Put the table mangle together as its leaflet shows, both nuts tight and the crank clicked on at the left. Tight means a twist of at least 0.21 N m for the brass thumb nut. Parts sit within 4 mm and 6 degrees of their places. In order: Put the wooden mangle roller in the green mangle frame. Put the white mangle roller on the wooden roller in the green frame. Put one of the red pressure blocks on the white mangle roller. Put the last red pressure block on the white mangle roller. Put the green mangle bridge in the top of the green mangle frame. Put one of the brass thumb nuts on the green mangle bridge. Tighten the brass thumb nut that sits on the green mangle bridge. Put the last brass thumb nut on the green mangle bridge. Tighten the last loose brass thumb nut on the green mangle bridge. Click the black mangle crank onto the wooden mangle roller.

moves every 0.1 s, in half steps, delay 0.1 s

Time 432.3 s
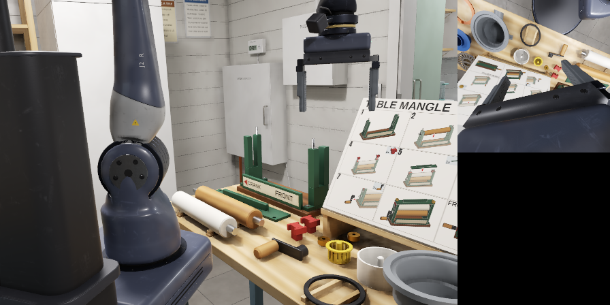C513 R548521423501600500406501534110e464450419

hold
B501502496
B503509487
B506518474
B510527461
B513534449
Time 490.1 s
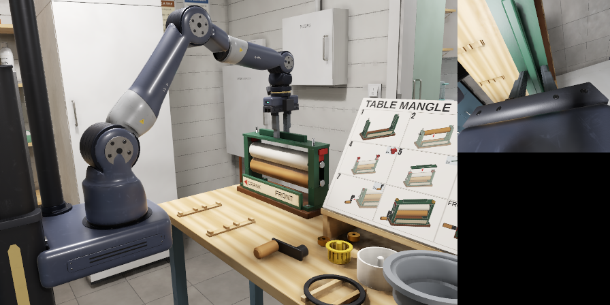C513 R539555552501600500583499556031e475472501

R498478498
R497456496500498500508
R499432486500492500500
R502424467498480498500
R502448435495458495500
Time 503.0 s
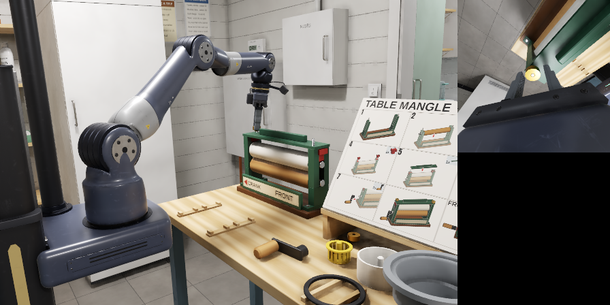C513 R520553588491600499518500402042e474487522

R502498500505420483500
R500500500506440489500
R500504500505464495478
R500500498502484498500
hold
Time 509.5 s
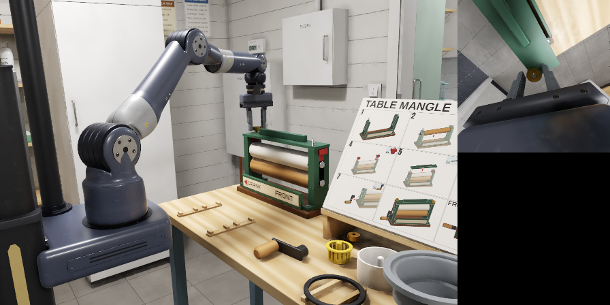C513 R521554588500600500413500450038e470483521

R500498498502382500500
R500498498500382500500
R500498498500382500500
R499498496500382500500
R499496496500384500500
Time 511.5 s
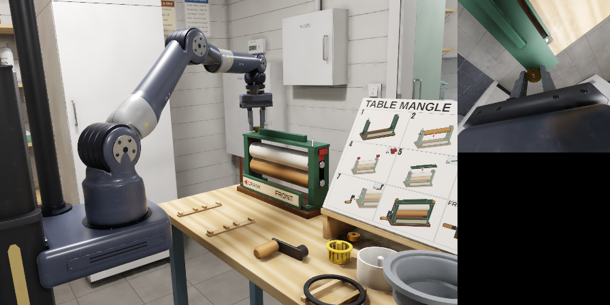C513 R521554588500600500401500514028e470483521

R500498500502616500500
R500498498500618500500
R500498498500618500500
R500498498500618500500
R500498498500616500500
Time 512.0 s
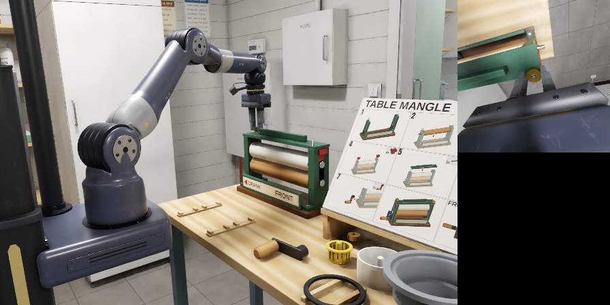C513 R521554588500600500458500591028e470483521

R502498498500618498500
R502498498500618498500
R500498498500618500500
R500498498500616500500
R500498498500618498500
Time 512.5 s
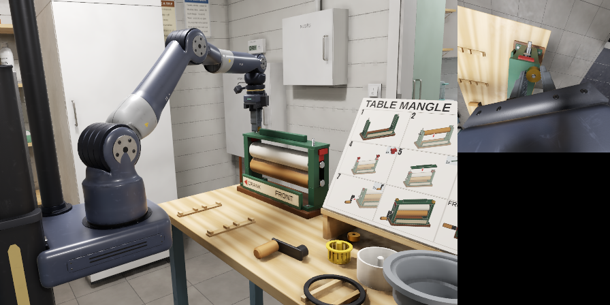C513 R521554588500600500571500570028e470483521

R500498498500618498500
R500498498502618500500
R500498498502618500500
R499498496500608500500
R499498496500570500500
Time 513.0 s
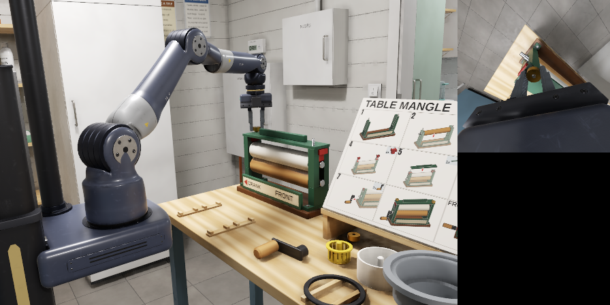C513 R521554588500600500595500470027e470483521

hold
hold
hold
R499496496500494500515
R499496496500482500511
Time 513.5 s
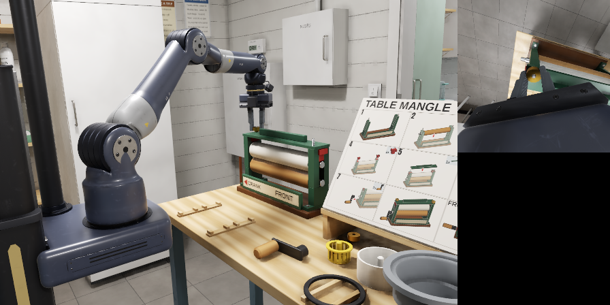C513 R521554588500600500592500461032e470483521

R500498498500442500500
R500500498500404500500
R500498498500386500500
R500496498502382500500
R500498498502382500500
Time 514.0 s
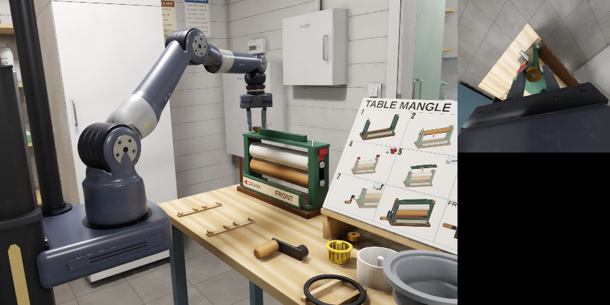C513 R521554588501600500595499532038e470483521

R499498496500382500500
R497498496500382500500
R497498496500384500500
R499498496500384500500
R500498498500380500500
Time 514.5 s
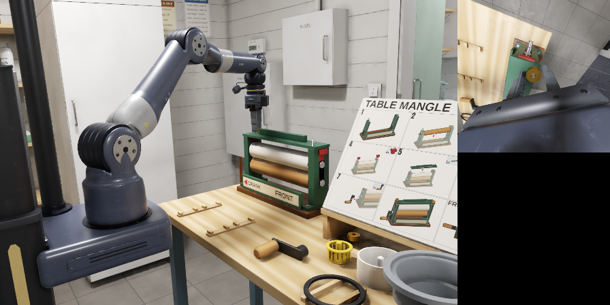C513 R521554588501600501502499600038e470483521

R500498498500382500500
R500498498500382500500
R499498496500384500500
R499498496500384500500
R499498496500384500500
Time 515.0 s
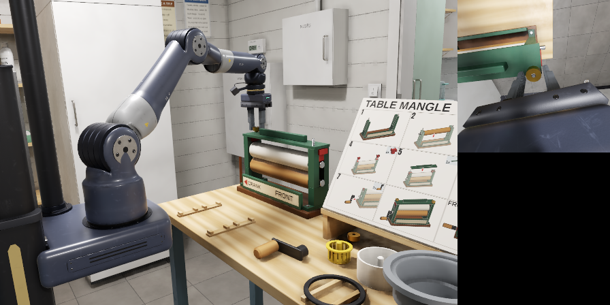C513 R521554588501600501412500547038e470483521

R500498498500382500500
R498498498500382500500
R498498498500382500500
R499498496500384500500
R499498496500382500500
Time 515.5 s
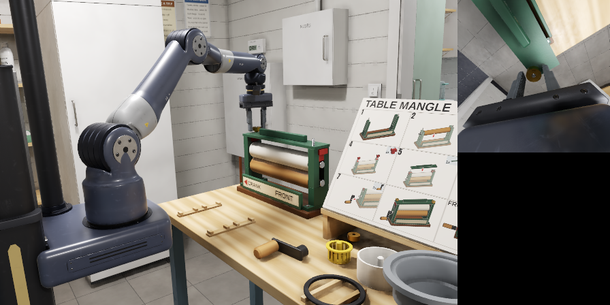C513 R521554588500600500413500451038e470483521

R499498496500382500500
R500498498502384500500
R500498498502382500500
R499496496500382500500
R499496496500384500500
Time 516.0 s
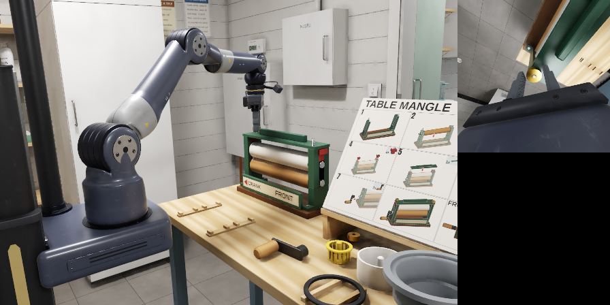C513 R521554588500600500517500401038e470483521

R500498498500392500483
R500498498500438500500
R498498498500494500500
R499498496502554500500
R499498496502596500500
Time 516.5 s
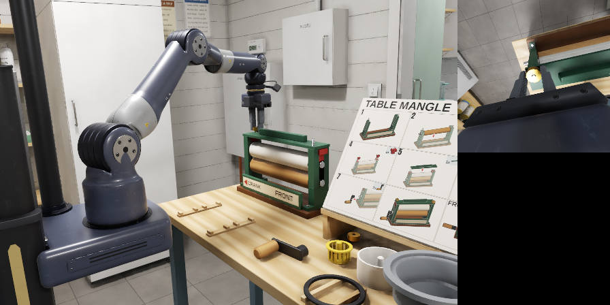C513 R521554588500600500555500416029e470483521

R499498496500614500491
R497498496500618500500
R498498498500618500500
R498498498500620500500
R498498498500620500500
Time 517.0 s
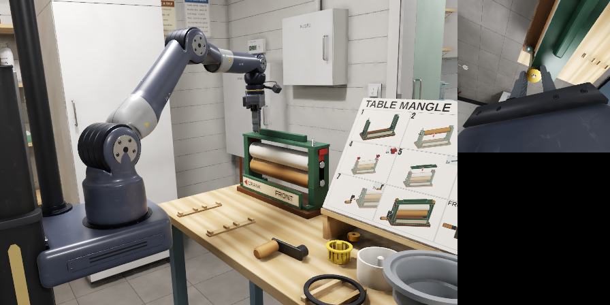C513 R521554588501600501453501412028e470483521

R500498498500618500500
R500498498500618500500
R500498498500618500500
R500498498502618500500
R500498498502618500500
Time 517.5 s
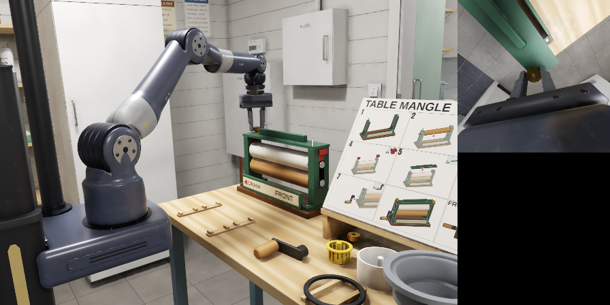C513 R521554588501600500401501515028e470483521

R500498498500616500500
R500498498500616500500
R500498498502618500500
R500498498502618500500
R500498498500618500500
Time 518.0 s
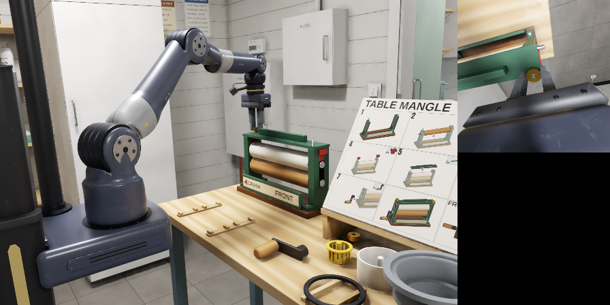C513 R521554588501600500469500595028e470483521

R502498498500618500500
R502498498500618500500
R502498498500616500500
R502498498500616498500
R502498498500618498500
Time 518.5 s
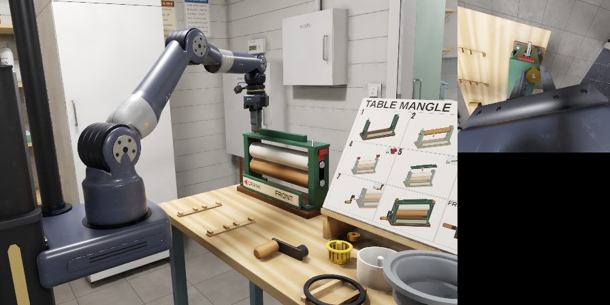C513 R521554588500600500571500570028e470483521

R499498496500616500500
R499498496500620500500
R499498496500618500500
R499498496500610500500
R499498496500568500500
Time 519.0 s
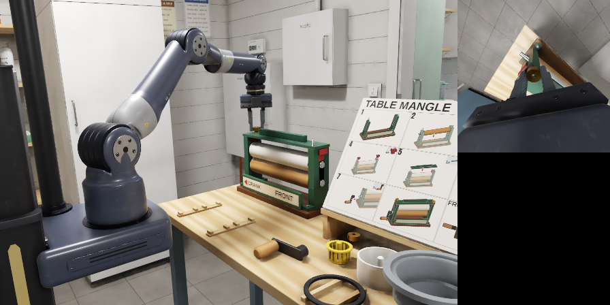C513 R521554588500600501598500479028e470483521

R499498496500524500500
hold
hold
R499498496500494500514
R499498496500480500509
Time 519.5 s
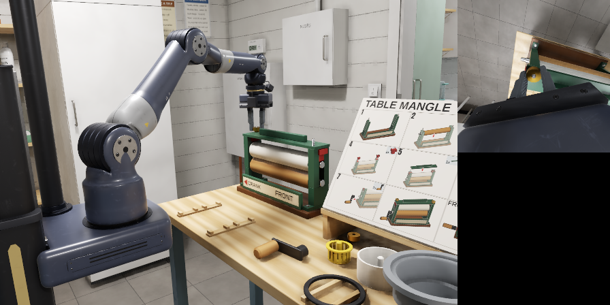C513 R521554588500600501592500460028e470483521

R499498496500442500500
R500498498500404500500
R500498498500386500500
R500498498500384500500
R500498498500382500500
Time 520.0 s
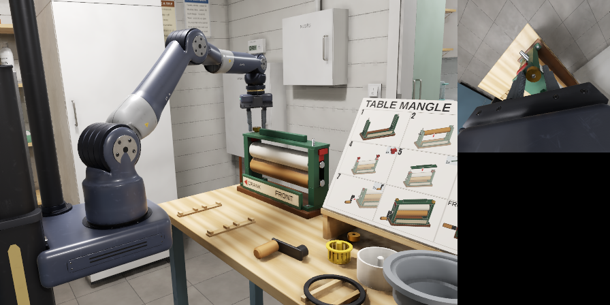C513 R521554588500600500595500533037e470483521

R498498498500382500500
R497498496502382500500
R499498496502382500500
R499498496500384500500
R500498498500382500500
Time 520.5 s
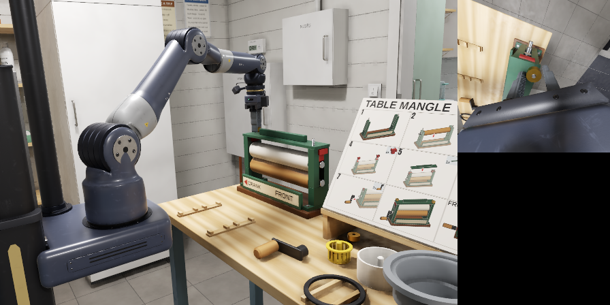C513 R521554588501600501513499599037e470483521

R500498498500382500500
R499498496500382500500
R499498496500382500500
R500496498500384500500
R500498498500384500500
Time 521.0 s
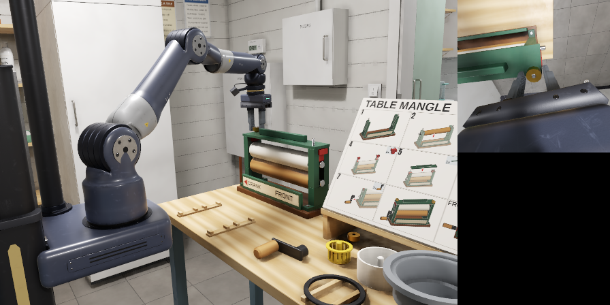C513 R521554588501600501417500555037e470483521

R497498496500382500500
R499498496500382500500
R500498498500384500500
R500498498500384500500
R497498496500382500500
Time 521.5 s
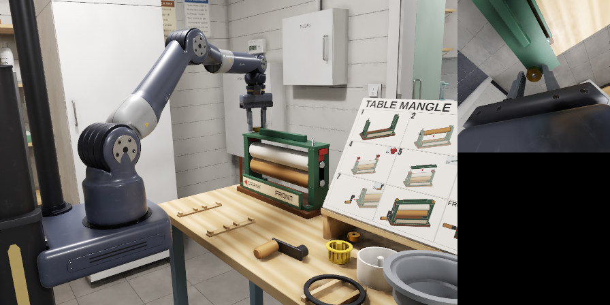C513 R521554588500600500413500451037e470483521

R499498496500382500500
R500498498502384500500
R500498498502382500500
R499496496500382500500
R499498496500382500500
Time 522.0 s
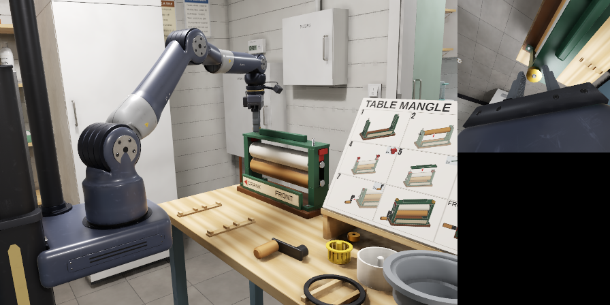C513 R521554588500600500505500400037e470483521

R500498498500390500483
R500498498502438500500
R498498498502494500500
R497498496500554500500
R497498496500596500500
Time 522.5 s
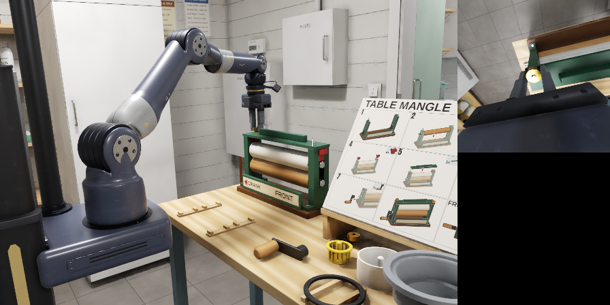C513 R521554588500600501555500416029e470483521

R497498496500614500500
R497498496500618500500
R498498498500618500500
R498498498500618500500
R498498498500618500500
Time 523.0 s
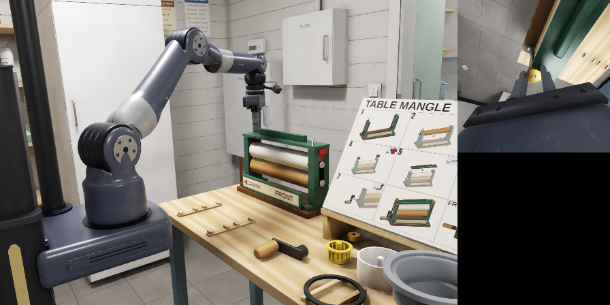C513 R521554588501600501443501418028e470483521

R498498498500618500500
R498498498500618500500
R500498498500616500500
R500498498500618500500
R500498500500618500500
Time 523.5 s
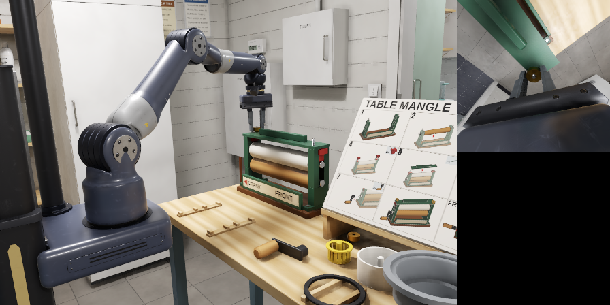C513 R521555588501600500401501514028e470483521

R500498500500618500500
R500498500502618500500
R500498500502616498500
R500498498502616498500
R502498498500618500500
